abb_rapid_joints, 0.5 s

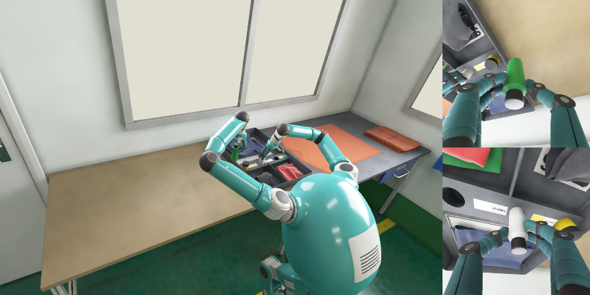R joints 115 57 -55 113 82 -96 -29, 525 -66 892, 32 12 -94, -34 94 1, 24, tips 0 -19 145, 12 20 146, -12 22 146. L joints 138 74 -72 103 -74 93 125, 532 155 995, 23 -12 -97, 47 88 0, 28, tips 0 22 145, 12 -22 146, -12 -24 146. Torso joints 305. Base. Camera -351 818 1727, 70 -45 -55, -49 -87 8
T_ROB_R: MoveAbsJ [115.1,57.1,-55.4,113.4,82.4,-95.6,-29.2], vmax, fine, tool0;
T_ROB_R: g_MoveTo 23.6;
T_ROB_R: Set_thumb [0.0,-19.5,144.7];
T_ROB_R: Set_index [11.5,20.2,145.9];
T_ROB_R: Set_middle [-11.5,22.2,146.1];
T_ROB_L: MoveAbsJ [137.8,73.5,-72.0,102.7,-73.8,93.0,124.5], vmax, fine, tool0;
T_ROB_L: g_MoveTo 28.4;
T_ROB_L: Set_thumb [0.0,22.3,145.0];
T_ROB_L: Set_index [11.5,-22.0,145.9];
T_ROB_L: Set_middle [-11.5,-24.4,146.4];
Set_torso [304.8];
Set_base [0.0,0.0,0.0];

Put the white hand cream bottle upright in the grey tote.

T_ROB_R: MoveAbsJ [114.0,57.0,-55.9,114.2,81.3,-94.9,-28.7], vmax, fine, tool0;
T_ROB_R: g_MoveTo 8.9;
T_ROB_R: Set_thumb [0.0,-7.0,140.1];
T_ROB_R: Set_index [11.5,11.1,143.0];
T_ROB_R: Set_middle [-11.5,9.9,142.2];
T_ROB_L: g_MoveTo 13.7;
T_ROB_L: Set_thumb [0.0,8.6,140.1];
T_ROB_L: Set_index [11.5,-12.3,143.0];
T_ROB_L: Set_middle [-11.5,-11.6,142.5];
Set_base [0.0,0.1,0.0];
